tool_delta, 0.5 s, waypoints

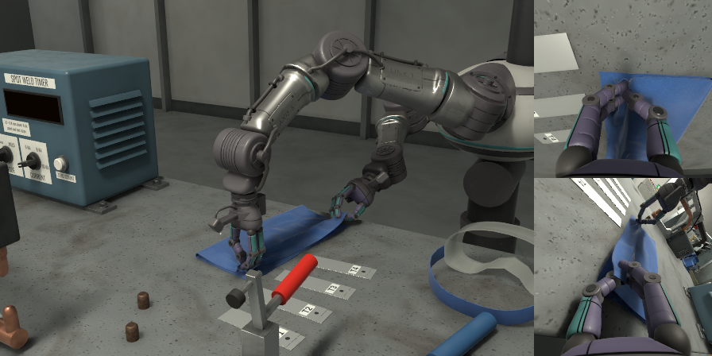R 118 388 907, -65 31 -70, -60 -77 22, 0, tips 0 -2 96, 8 1 97, -8 0 97. L -37 394 749, 1 100 0, -72 0 69, 0, tips 0 4 96, 8 -2 97, -8 -1 97. Camera 1272, -1 33 94, 100 2 0

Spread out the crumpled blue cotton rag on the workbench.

R499497500501500496500t500501497i500500498m500501498 L499499504t500498497i500499498m500498498
